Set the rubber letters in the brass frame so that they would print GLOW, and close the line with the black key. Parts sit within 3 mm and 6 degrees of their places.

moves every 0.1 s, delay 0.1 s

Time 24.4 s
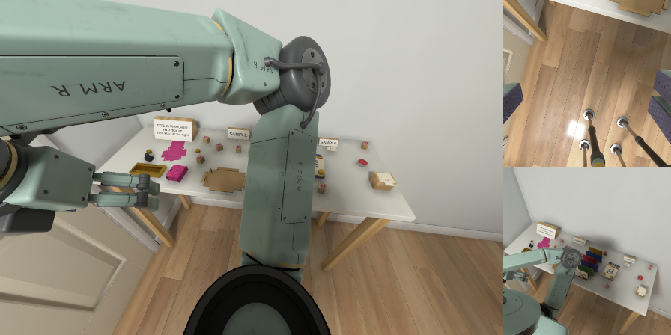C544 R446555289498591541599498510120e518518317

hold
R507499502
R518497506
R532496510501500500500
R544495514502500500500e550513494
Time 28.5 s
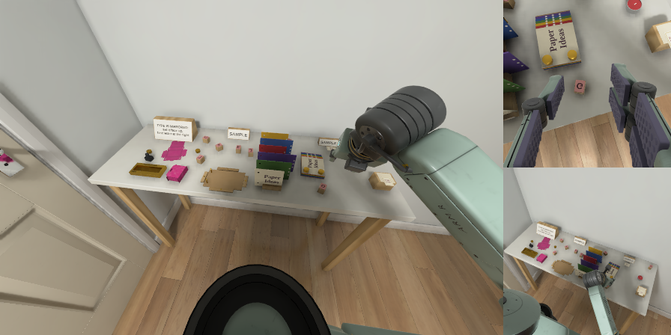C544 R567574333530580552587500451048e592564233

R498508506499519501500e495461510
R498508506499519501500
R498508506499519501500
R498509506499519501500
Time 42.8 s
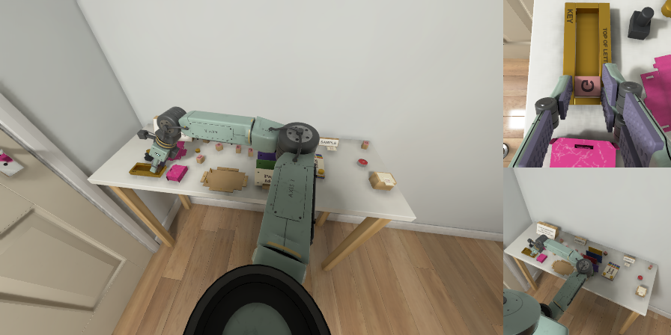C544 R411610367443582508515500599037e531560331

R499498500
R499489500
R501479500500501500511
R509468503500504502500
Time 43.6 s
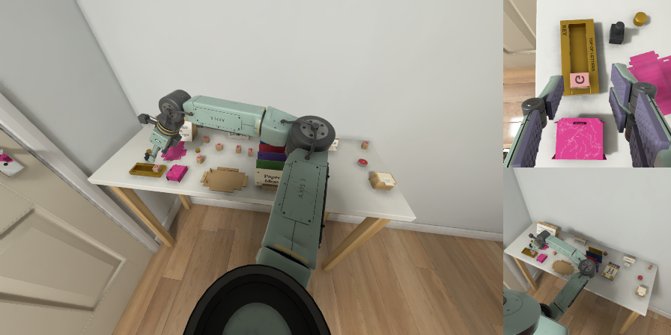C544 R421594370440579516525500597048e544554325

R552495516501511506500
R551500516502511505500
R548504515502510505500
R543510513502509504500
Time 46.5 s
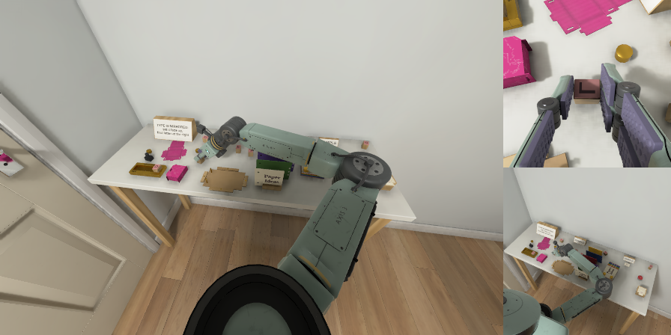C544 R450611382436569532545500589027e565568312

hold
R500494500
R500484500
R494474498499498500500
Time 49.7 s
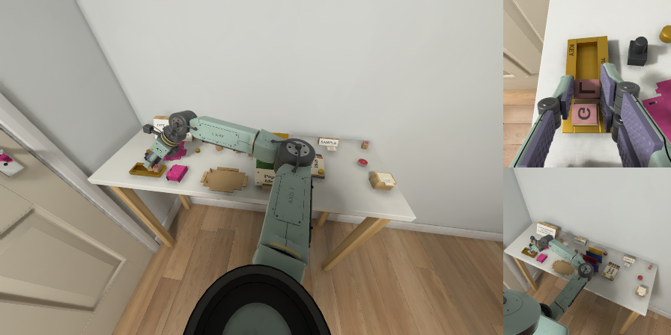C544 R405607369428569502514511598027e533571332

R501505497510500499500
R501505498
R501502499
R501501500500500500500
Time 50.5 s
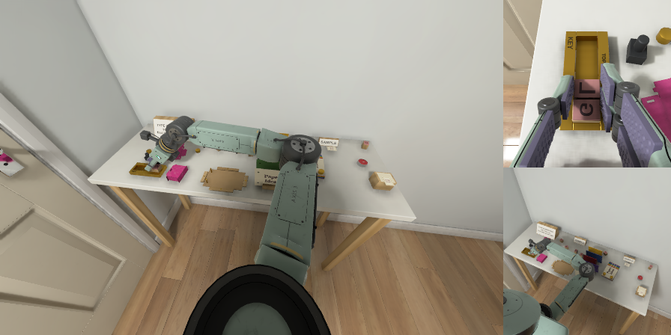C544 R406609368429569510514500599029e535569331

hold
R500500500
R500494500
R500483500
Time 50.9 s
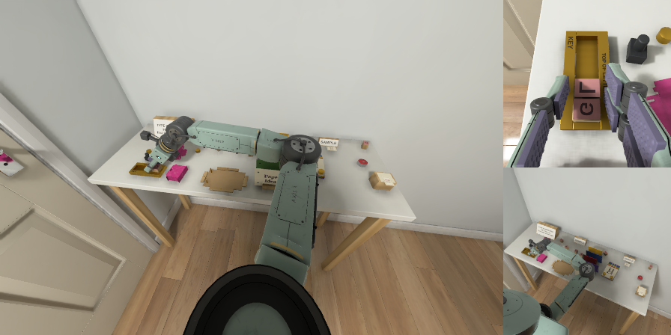C544 R406609368429569510514500599037e535569331

R507472499500500500523
R521467497500502500500
R536470496500503500500
R546477496500505500500
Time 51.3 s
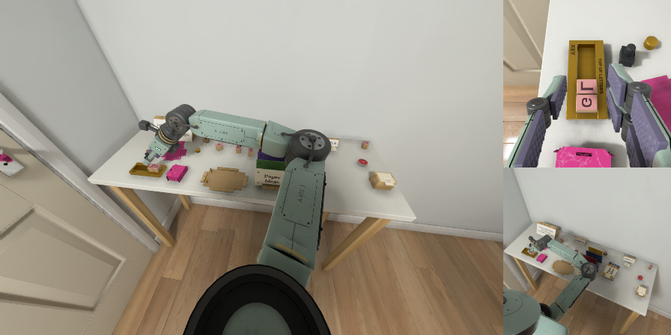C544 R414596367429569512517500599050e542562328

R552484495500506501500
R554489494500507501500
R556491494500507500500
R554493495500507500500
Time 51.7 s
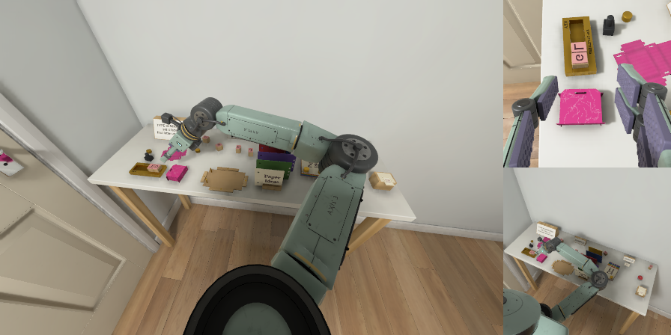C544 R437590365430569520527499596060e561560315

R555494495499507500500
R555494494499507501500
R556495494500507501500
R556495495500507500500
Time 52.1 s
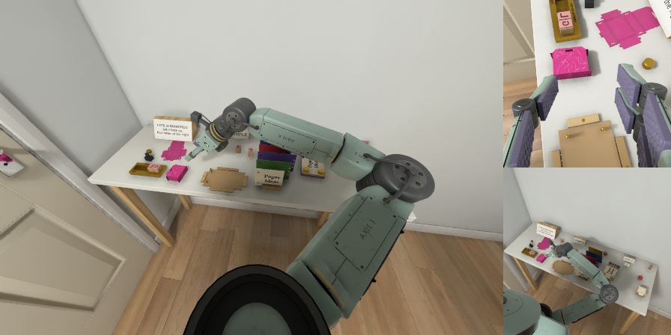C544 R460588362432568528537500593060e577562297

R556495495499507500500
R555495495500507501500
R556496495500507501500
R556496494500507500500
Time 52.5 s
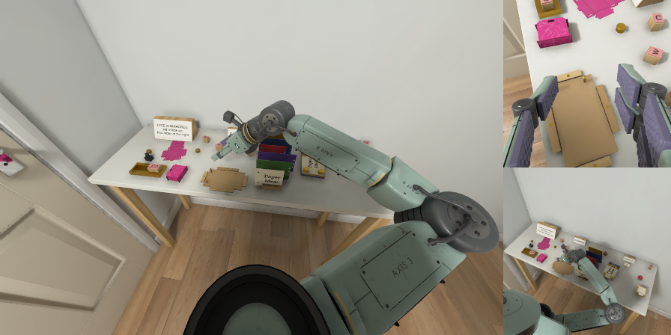C544 R484586359434567535547500588060e588567278

R556496495500507500500
R556496495500507500500
R557496495500508500500
R557496495500508501500
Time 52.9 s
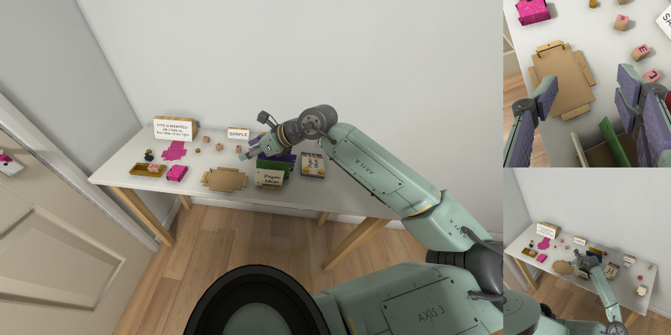C544 R507584357438566542556499583060e593572260

R557496495500507501500
R555496495499507500500
R555496495500507500500
R556496494500507500500
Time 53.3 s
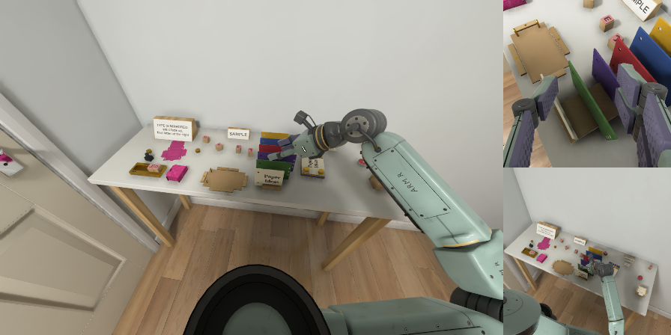C544 R531582354443566549565500576060e594577245

R557497494500508500500
R556497495500508500500
R556497495500508500500
R555497495500507500500
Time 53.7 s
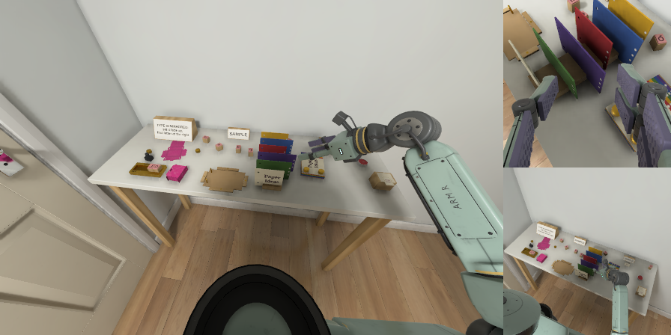C544 R555581351448565555573500568060e593579236

R556498494501507500500
R557499494501508500500
R555500495500507500500
R556501495500507500500
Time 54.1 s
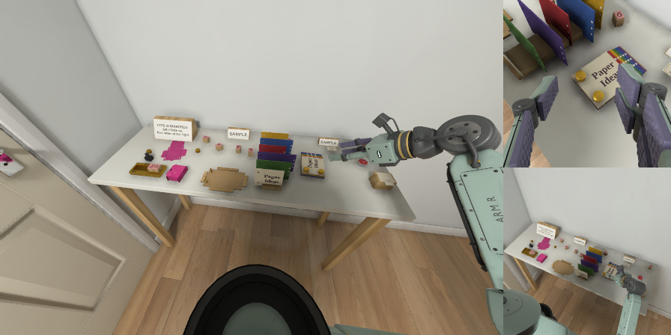C544 R579580349454564561580500561060e592580232

R552502495500506500500
R547502495500504500500
R537502496500502499500
R528502498
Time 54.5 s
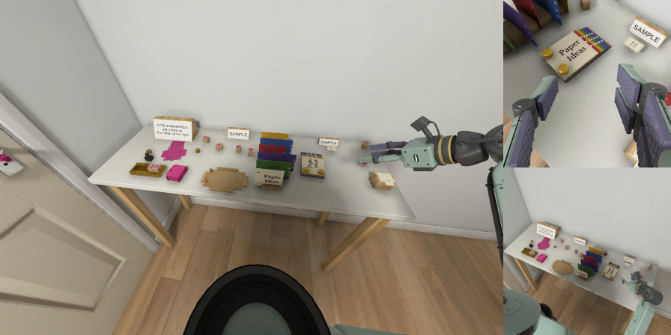C544 R599581346457564564583500556060e593580232

R517501499500501499500
R507501500
hold
hold
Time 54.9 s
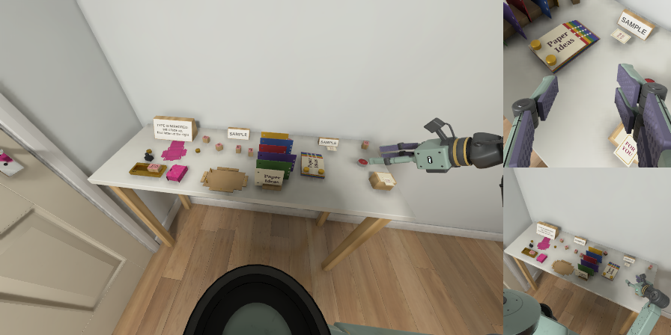C544 R604581346458564564583500555060e593580233

hold
B502498500
B507493500
B515485500
B523476500
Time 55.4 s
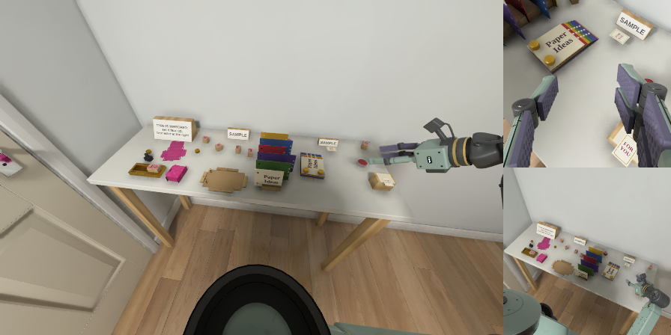C544 R604581346458564564584499555060e594580234

B530469500
B535465500
B537463500
B539461500
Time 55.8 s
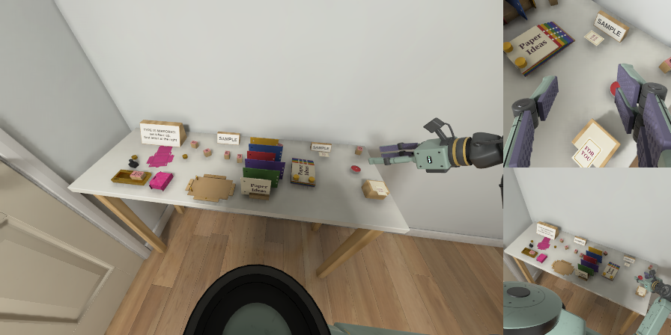C544 R604581346458564564584500555060e595580235

B538462500
B535465499
B530469499
B524475500
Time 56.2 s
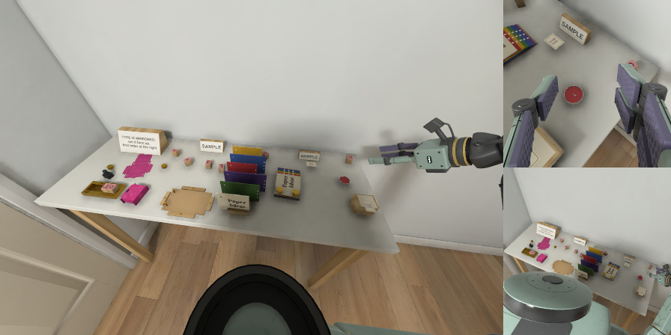C544 R604581346458564564583500555060e594579234

B517482500
B509491500
hold
hold
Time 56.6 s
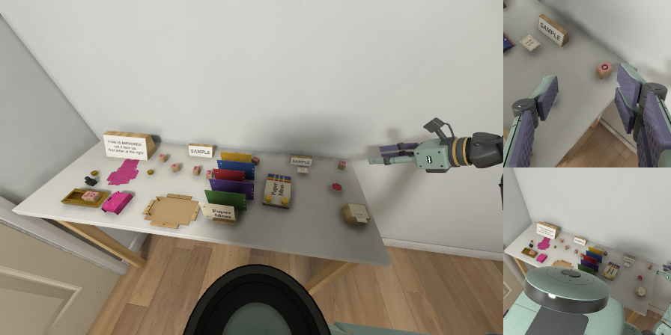C544 R604581346458564564583500555060e593580233

hold
hold
hold
hold
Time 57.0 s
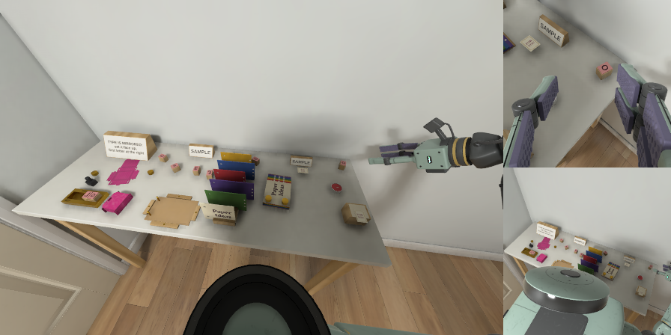C544 R604581346458564564584500555060e593580233

R500502508499497500488
R500505517499493499500
R500509524498488498500
R500511526497485498500
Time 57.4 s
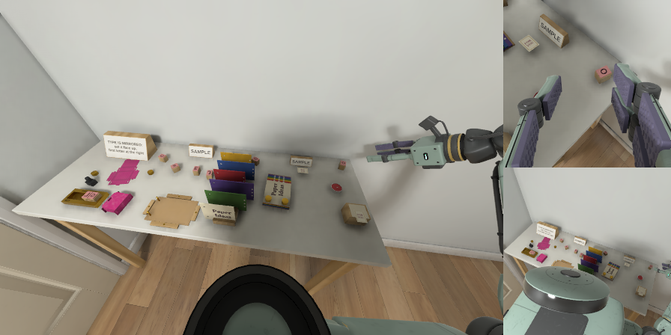C544 R604583352453566559578500563048e594578242

R499513527497483497500
R499514526498483497500
R499516526498483497500
R500519525498484497500
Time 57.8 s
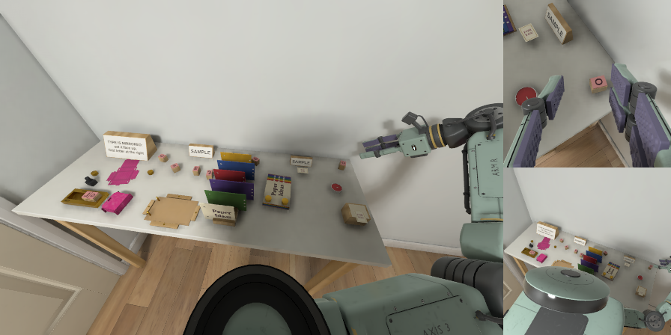C544 R604589363442570543559500581048e592573265

R498519520498485496500
R496520515498487496500
R496518510499492497500
R497516506500496499500
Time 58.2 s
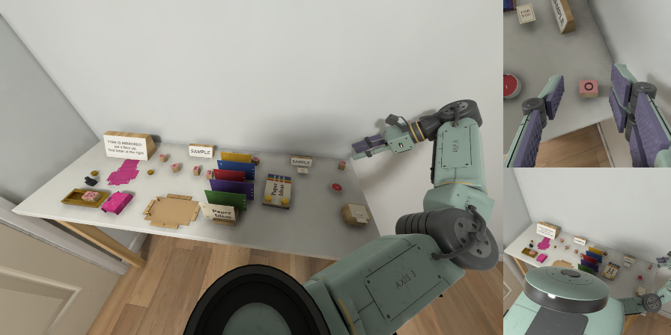C544 R603597370438573530543500590048e587571281

R499510502
hold
hold
R496508501
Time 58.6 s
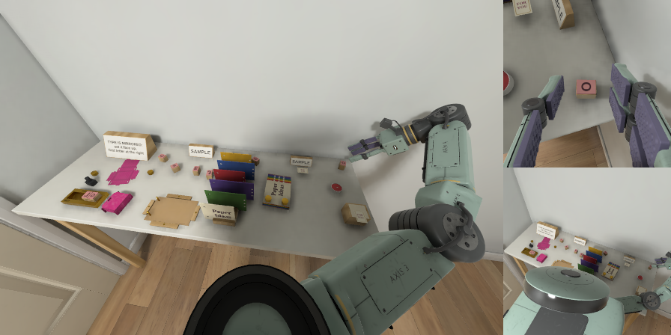C544 R602600370438573529542500591048e587572282

R493516503
R492520503
R494517503
R497514502
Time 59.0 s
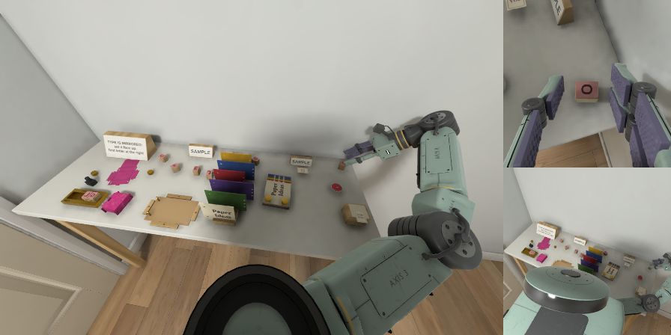C544 R599607372438573529543500590048e588577280

R499510500
R500507500
R500504500
R500502500
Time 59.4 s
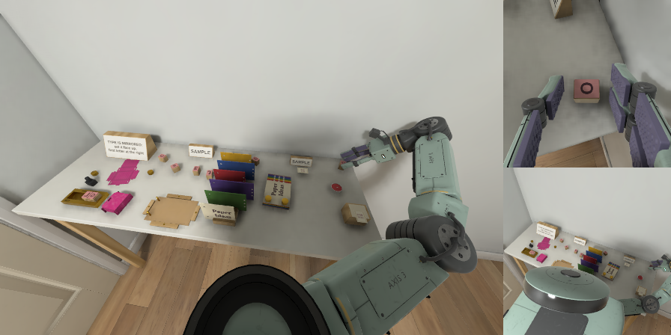C544 R599610372438573529542500591048e588579279

hold
hold
R500500500500500500460
R500500500500500500460
R500500500500500500460
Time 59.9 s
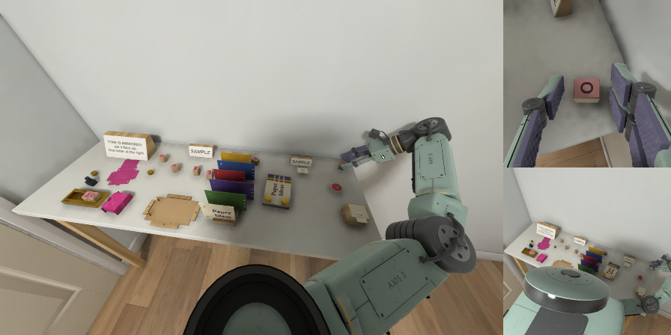C544 R599610372438573529543500591043e588579279

R500500500500500500460
R500500500500500500465
hold
hold
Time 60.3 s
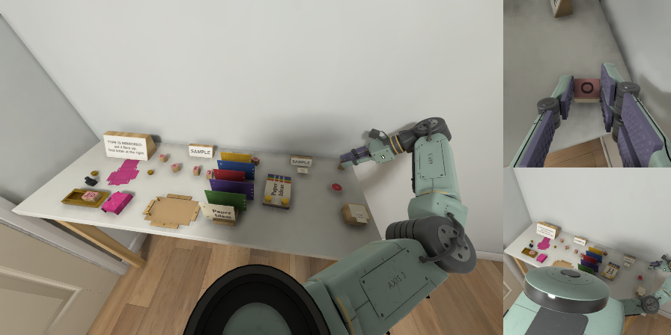C544 R599610372438573529543500591027e588579279

hold
R500498500
R500488499
R499475498
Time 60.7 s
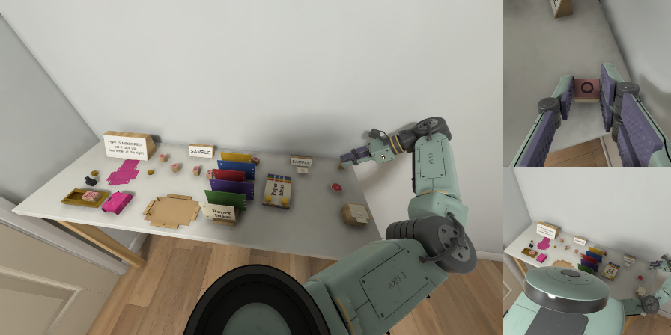C544 R599609372438573529543500590027e588578279

R498461496
R494453495
R481454496499499500500
R466463497
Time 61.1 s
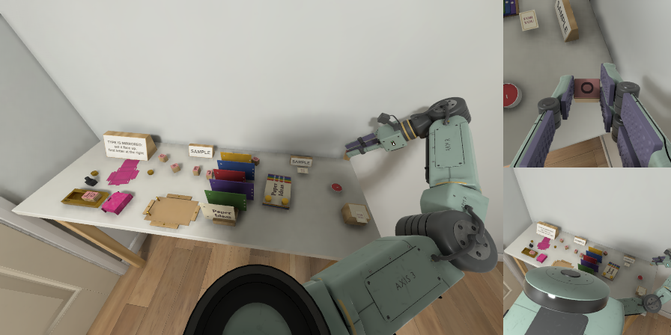C544 R596591370438573529542500591027e588570278

R453474496499498501500
R447484492499498501500
R444491491499497502500
R443495491
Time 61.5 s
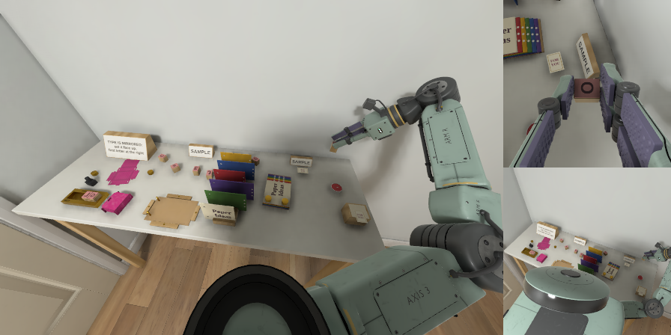C544 R574583367438574526540501592027e591571270

R444498492499498502500e503506491
R443498492499497501500e502503495
R444499493499497501500e501502498
R444499492499498501500
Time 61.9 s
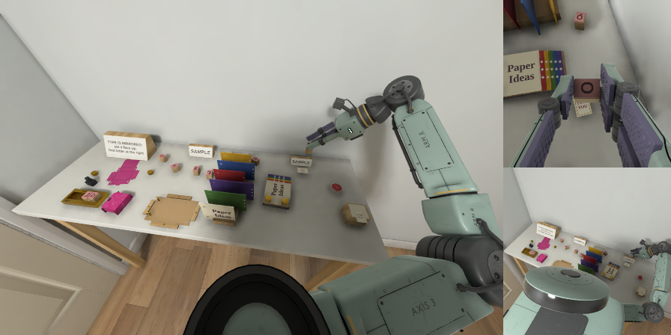C544 R550582364436574523537503593027e591573267

R444500492498498501500
R443500492499498502500
R443500492499497502500
R444500491
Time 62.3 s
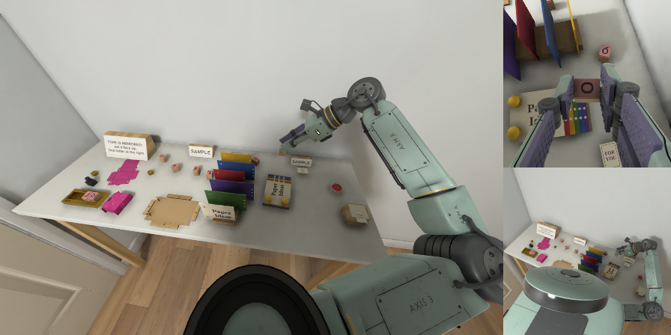C544 R527581361435573520534505594027e591573270

R443500491499498501500
R444500492499498501500
R443500492499497501500
R444500491499498501500
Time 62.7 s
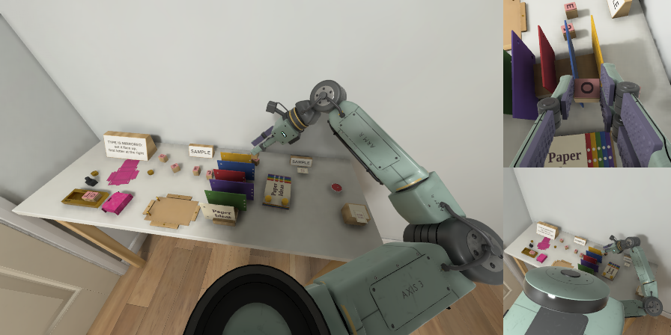C544 R502581358434573516531507595027e589571277

R445500491499498501500e490486522
R444500491499498501500e487486526
R443500492499498501500e484485529
R444501492499498501500
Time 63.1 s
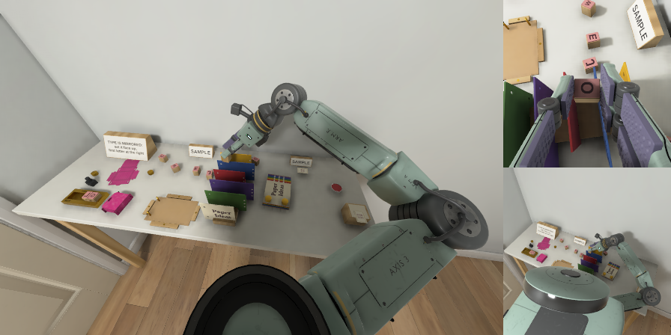C544 R478582354433573513528509596027e583565288

R446501492499498500500
R445500491499498500500
R444500491499498501500
R444501492499498501500
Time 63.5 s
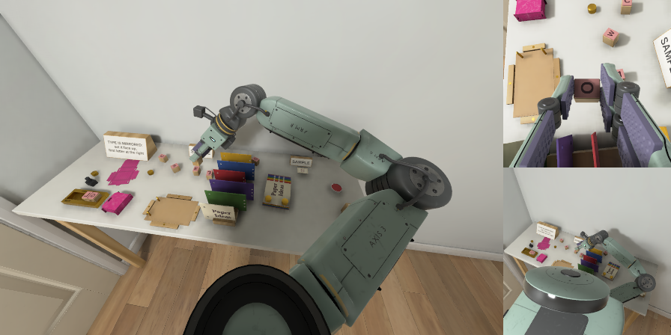C544 R455582350432573509525511596027e573558302

R444501492499498501500
R445501492499498501500
R445500492
R445501492500498501500
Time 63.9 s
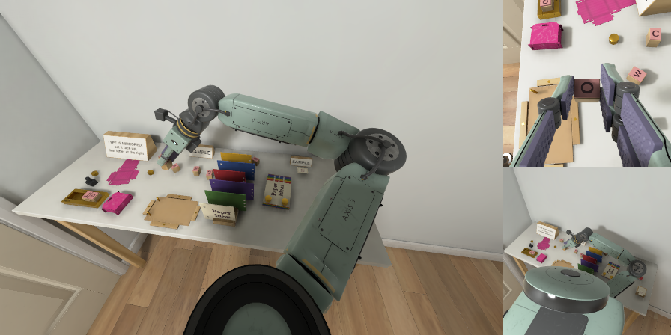C544 R431582347432573506522513597027e558551315

R444501492499498501500
R444501493499498501500
R445501493
R445502492500499500500
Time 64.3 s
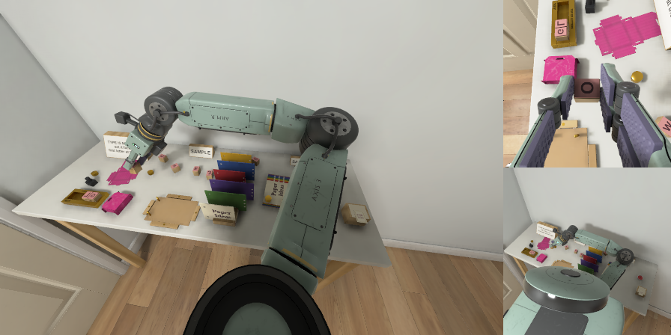C544 R407583343431572502519515597027e538546325

R445502492499498500500
R443503493499498501500
R445505494499499501500
R446506493500499501500
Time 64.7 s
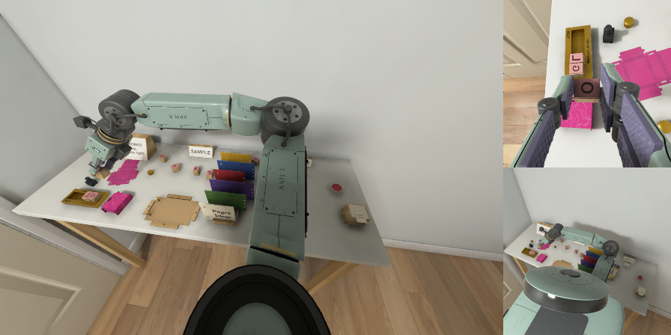C544 R383585340431573499516517597027e515545331

R445509492500499501500
R447514493500499501500
R459523496
R474529498
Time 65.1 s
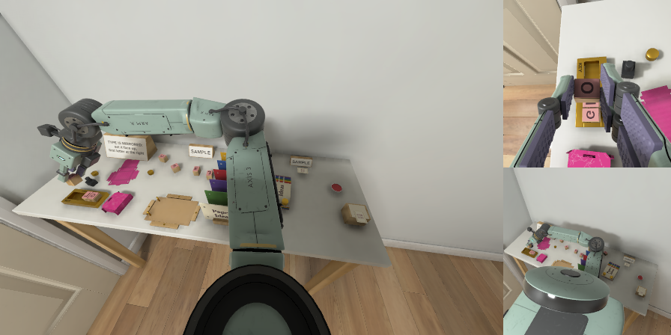C544 R362591336431572497514518597027e495548333

R488529500500500500500
R497523502500500500500
R500514502
R501505501
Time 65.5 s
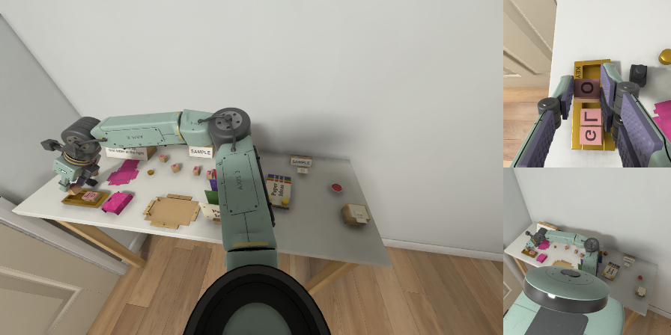C544 R359600336431572497514518597027e492552333

hold
hold
R501506501
R501512500500499500500
